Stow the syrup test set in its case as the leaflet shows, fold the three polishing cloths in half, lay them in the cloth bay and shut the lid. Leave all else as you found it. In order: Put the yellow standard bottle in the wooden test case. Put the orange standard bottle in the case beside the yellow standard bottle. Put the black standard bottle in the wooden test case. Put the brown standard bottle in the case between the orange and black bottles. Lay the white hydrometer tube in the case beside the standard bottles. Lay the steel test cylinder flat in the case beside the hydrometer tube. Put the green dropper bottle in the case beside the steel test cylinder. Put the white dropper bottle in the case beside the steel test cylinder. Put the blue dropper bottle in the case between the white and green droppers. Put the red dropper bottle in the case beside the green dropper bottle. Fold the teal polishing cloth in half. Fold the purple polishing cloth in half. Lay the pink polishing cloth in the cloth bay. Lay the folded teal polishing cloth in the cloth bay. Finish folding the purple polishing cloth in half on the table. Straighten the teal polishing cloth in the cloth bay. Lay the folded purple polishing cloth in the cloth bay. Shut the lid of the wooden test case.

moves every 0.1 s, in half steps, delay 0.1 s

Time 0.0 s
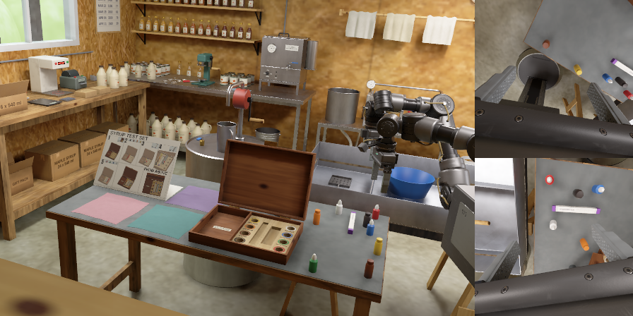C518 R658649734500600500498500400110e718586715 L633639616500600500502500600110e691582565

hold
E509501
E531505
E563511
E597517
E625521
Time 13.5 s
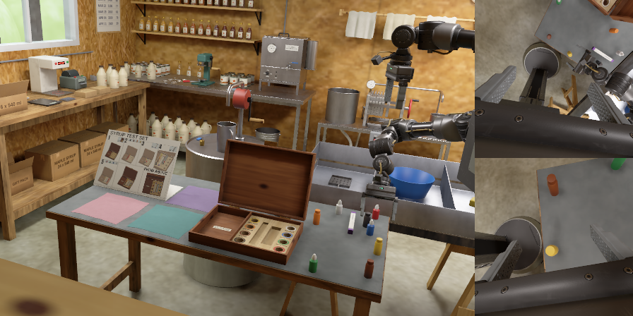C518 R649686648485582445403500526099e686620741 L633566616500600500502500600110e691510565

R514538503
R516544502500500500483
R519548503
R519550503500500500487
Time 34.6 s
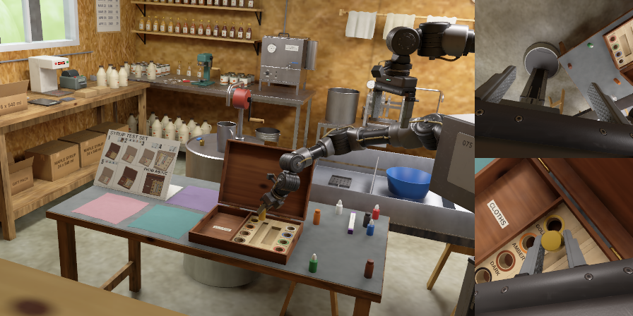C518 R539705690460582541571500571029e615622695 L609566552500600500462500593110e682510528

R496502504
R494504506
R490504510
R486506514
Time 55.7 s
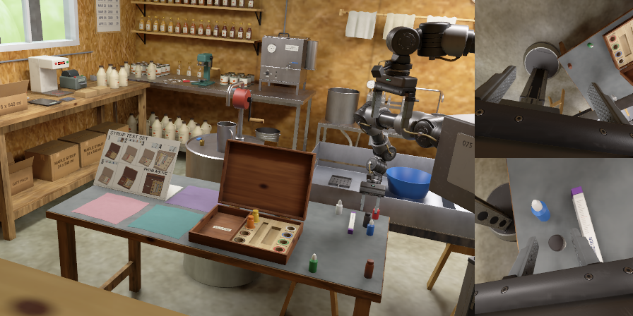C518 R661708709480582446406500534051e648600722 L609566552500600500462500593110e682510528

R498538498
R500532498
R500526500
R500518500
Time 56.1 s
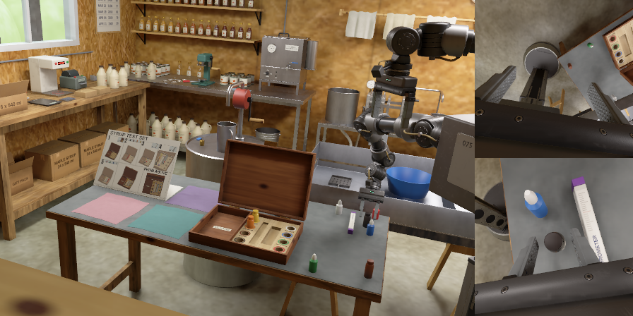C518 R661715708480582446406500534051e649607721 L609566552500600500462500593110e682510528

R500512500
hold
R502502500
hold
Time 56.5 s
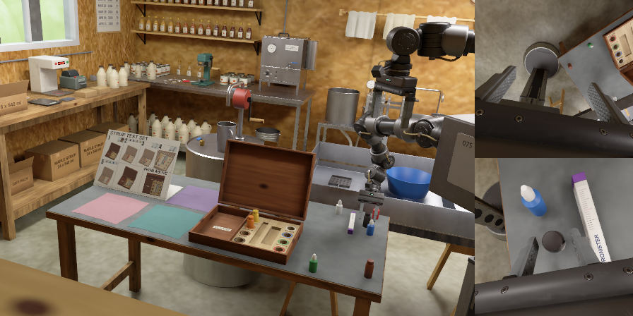C518 R661718708480582446406500534051e649610721 L609566552500600500462500593110e682510528

hold
hold
R500500500500500500497
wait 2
R500498500500500500497
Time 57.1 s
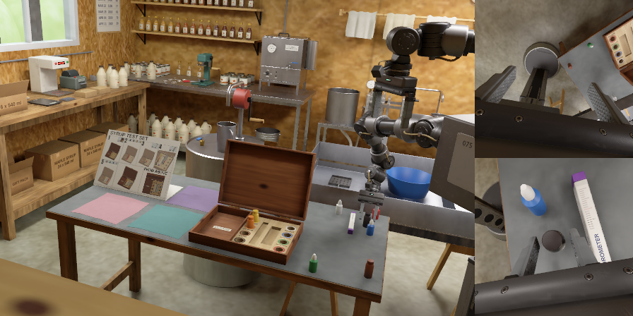C518 R661718709480582446406500534048e650610721 L609566552500600500462500593110e682510528

hold
R500498500500500500497
R500500498
R500500498500500500497
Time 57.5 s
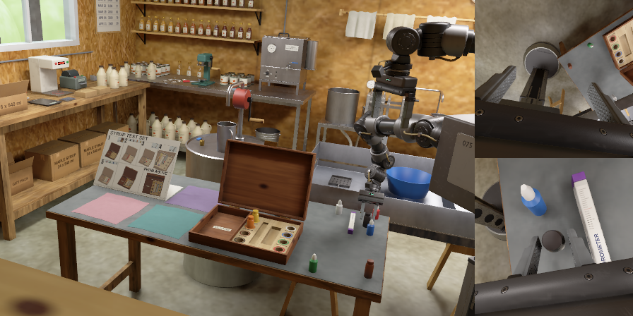C518 R661718709480582446406500534042e649610721 L609566552500600500462500593110e682510528

hold
R500500500500500500497
hold
R500500500500500500497
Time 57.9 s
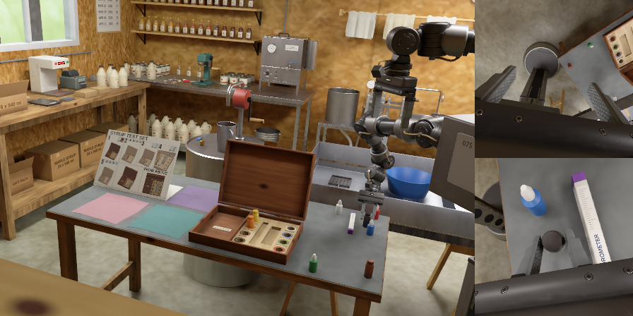C518 R661718709480582446406500534036e649610721 L609566552500600500462500593110e682510528

hold
R502498500500500500497
hold
R500500500500500500497
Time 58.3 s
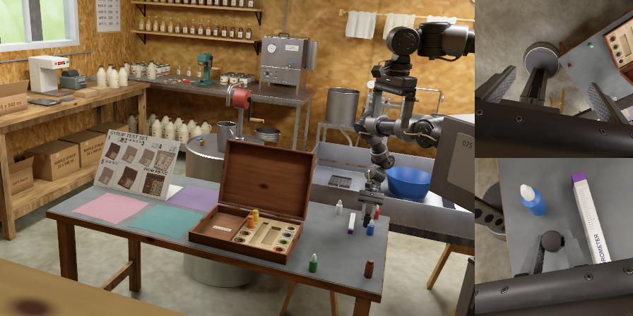C518 R661718709480582446406500534030e649610721 L609566552500600500462500593110e682510528

R500500500
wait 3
R500494498
R500488498
R500478500
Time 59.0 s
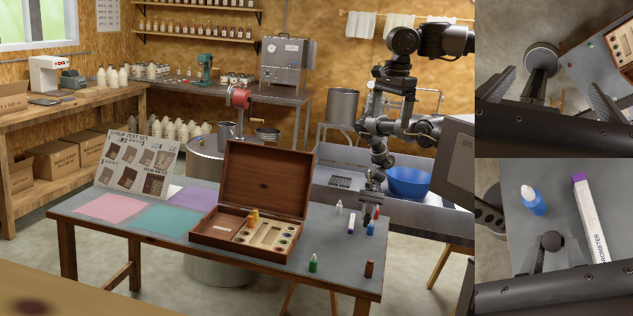C518 R661718709480582446406500534029e650610721 L609566552500600500462500593110e682510528

R500468500
R500456500
R500448498
R500444498
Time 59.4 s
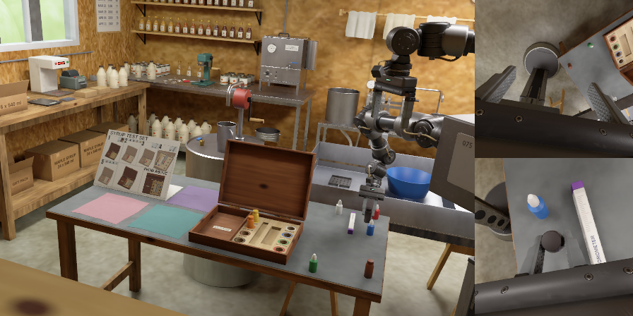C518 R661710709480582446406500535029e649604721 L609566552500600500462500593110e682510528

R498444498
R492448494500502500500
R484454488500506500500
R468464478500510500500
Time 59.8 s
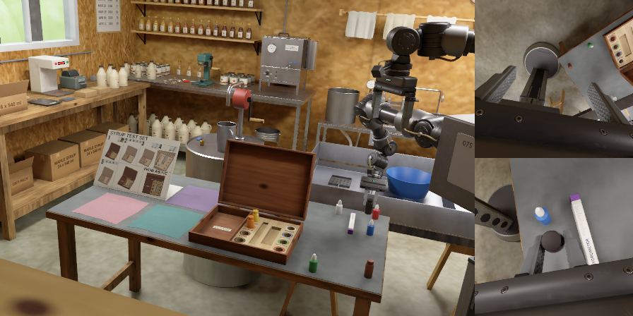C518 R660700708480582446407500535029e647592722 L609566552500600500462500593110e682510528

R454474468500514500500
R438484458500520500500
R428492449500524500500
R422496445498526500500
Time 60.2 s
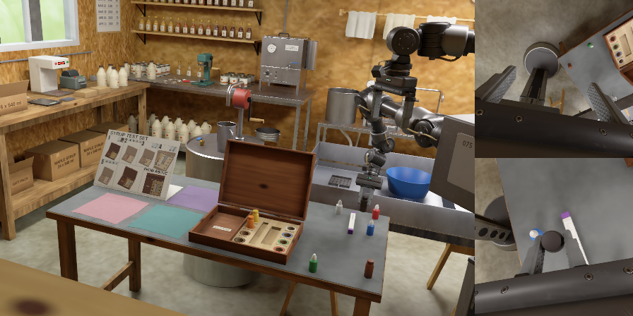C518 R650695701474582449411500546029e646582721 L609566552500600500462500593110e682510528

R420498445498526500500
R420500445500526500500
R418498443500526500500
R418498443500526500500
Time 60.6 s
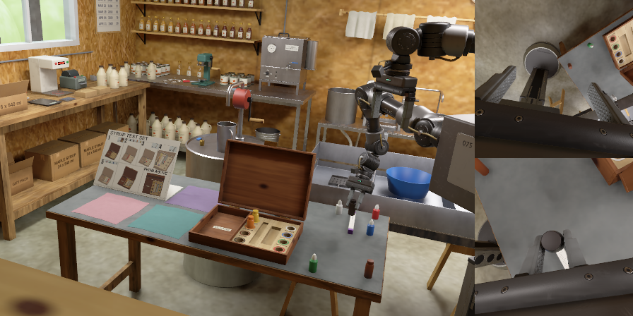C518 R634695690465582454421500561029e646577720 L609566552500600500462500593110e682510528

R420498445500526500500
R420498445500526500500
R420498445500526500500
R418500447500526500500
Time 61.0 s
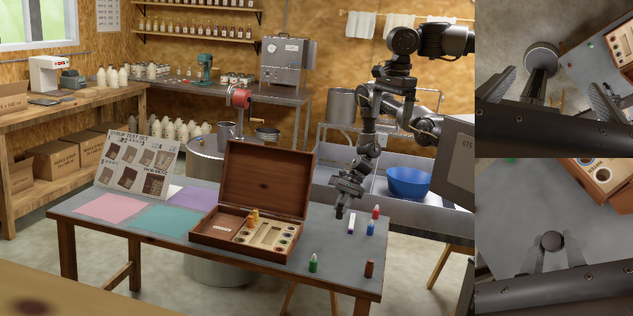C518 R618695679458582461433501574029e645577720 L609566552500600500462500593110e682510528

R418502451500528500500
R416502455500530502500
R414502457500532502500
R412504459500534500500
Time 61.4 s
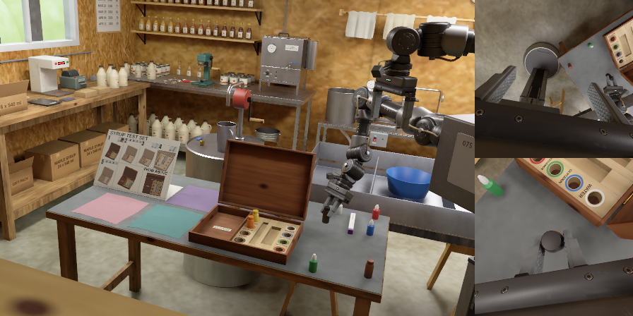C518 R601696670451582470449500586029e644582720 L609566552500600500462500593110e682510528

R410506463500534500500
R408506465500536500500
R410506467500534500500
R410506467500534500500
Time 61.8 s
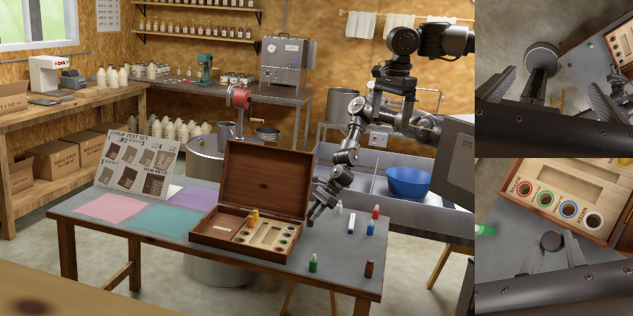C518 R583697662445582483471501596029e640594719 L609566552500600500462500593110e682510528

R412506467500536500500
R412506467502536500500
R412506465502536500500e438578444
R414508467500534500500
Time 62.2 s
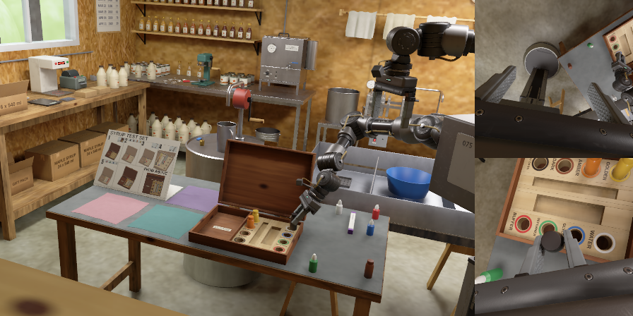C518 R565699656442582497495500600029e632610713 L609566552500600500462500593110e682510528

R418508471500530500500
R426510477500524498500
R428508482502518500500
R436510490502510500500
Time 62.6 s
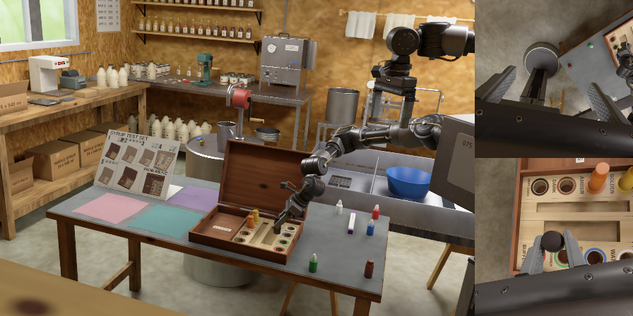C518 R549700651443582507514501599029e620622701 L609566552500600500462500593110e682510528

R440510494500506500500
R444510498
R444508498
R446510500
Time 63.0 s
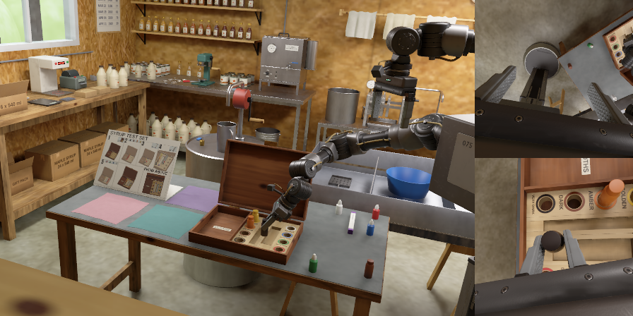C518 R537703650444582510518501598029e615627692 L609566552500600500462500593110e682510528

R448508500
R454508498
R464506498
R476504498
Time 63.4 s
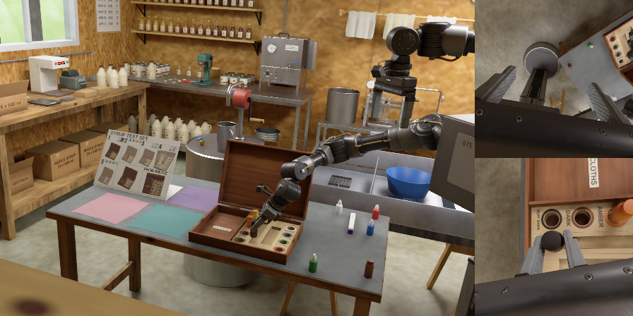C518 R527705649444582510518501598029e611629686 L609566552500600500462500593110e682510528

R486502502
R494500500
R498498500
hold
